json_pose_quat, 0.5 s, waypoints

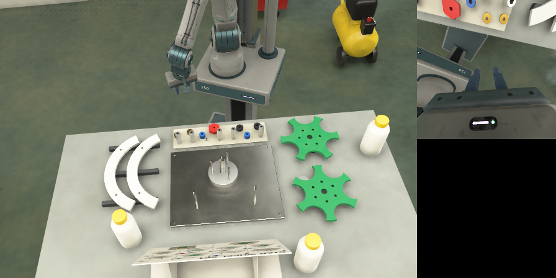R 336 -90 165, -21 -18 -96, 64 -77 0, 31. Base. Camera 1306 450 1259, -56 -26 -79, -34 94 -7
{"arm": {"position": [0.336, -0.090, 0.165], "rotation": [0.047, 0.931, 0.338, -0.130], "gripper": 0.031}, "base": [0.000, 0.000, 0.000]}

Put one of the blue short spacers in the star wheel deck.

{"arm": {"position": [0.415, 0.010, 0.065], "rotation": [0.104, 0.843, 0.497, -0.177]}, "base": [0.000, 0.000, 0.001]}
